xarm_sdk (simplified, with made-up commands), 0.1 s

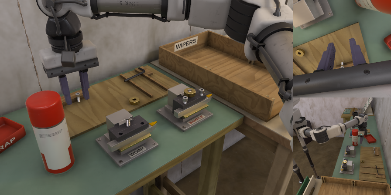R 791 -51 911, -1 0 -100, 33 95 0, 31. Base. Camera 291 246 1267, 57 -61 -55, -74 -67 -2
arm.set_servo_cartesian([790.7, -51.0, 910.6, -179.8, -0.2, 161.0])
arm.set_gripper_position(242)
base.move(0.0, 0.0, 0.0)

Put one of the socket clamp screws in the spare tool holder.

arm.set_servo_cartesian([824.1, -54.2, 910.4, -179.6, 0.5, 182.5])
base.move(-0.2, 0.0, 0.0)
